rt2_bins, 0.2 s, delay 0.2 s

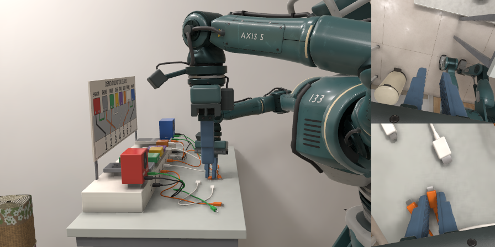R 385 -347 15, 5 20 -98, 98 -22 0, 13. L 364 330 242, 0 0 -100, 0 -100 0, 22. Base. Camera 336 993 392, 10 -99 -14, -100 -9 -3

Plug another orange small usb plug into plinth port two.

0 128 128 134 128 128 124 255 128 128 128 128 128 128 205 128 128 128
